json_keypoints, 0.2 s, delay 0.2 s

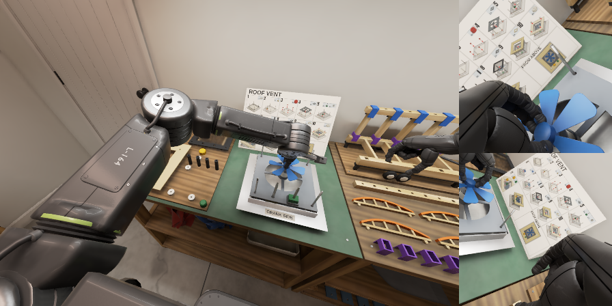R 541 -362 226, -1 0 -100, 81 58 0, 24, tips 13 14 105, 13 65 106, 5 37 62, -8 33 56, -18 32 50. L 558 -81 136, 1 1 -100, -99 14 -1, 16, tips 12 -24 104, 20 -54 105, 5 -52 106, -9 -35 47, -18 -35 43. Base. Camera 135 20 542, 71 19 -68, 26 -97 0
{"right": {"points": [541.6, -363.0, 346.0, 522.7, -375.4, 226.1, 558.7, -349.6, 226.0], "thumb": [12.6, 13.7, 104.7], "index": [12.8, 64.6, 105.5], "middle": [5.1, 36.5, 62.4], "ring": [-8.4, 33.4, 55.7], "little": [-18.1, 32.5, 50.4]}, "left": {"points": [557.0, -81.8, 255.5, 540.3, -78.2, 135.3, 576.4, -83.3, 135.7], "thumb": [12.3, -23.9, 104.3], "index": [20.4, -53.9, 105.3], "middle": [5.1, -51.9, 105.6], "ring": [-8.8, -35.2, 47.1], "little": [-18.3, -34.7, 43.2]}, "base": [0.0, 0.0, 0.000]}

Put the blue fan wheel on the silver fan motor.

{"right": {"points": [541.5, -363.0, 346.1, 522.6, -375.5, 226.1, 558.7, -349.7, 226.0], "thumb": [12.6, 13.3, 104.7], "index": [12.7, 64.4, 105.5], "middle": [5.1, 36.6, 61.8], "ring": [-8.5, 33.7, 55.4], "little": [-17.7, 32.9, 50.0]}, "left": {"points": [555.9, -82.7, 244.5, 547.8, -78.5, 124.4, 569.0, -81.5, 124.7], "thumb": [13.4, -37.2, 100.5], "index": [19.1, -46.7, 103.3], "middle": [4.9, -45.6, 103.2], "ring": [-8.9, -35.4, 46.9], "little": [-18.0, -34.7, 43.1]}, "base": [0.1, 0.2, 0.000]}
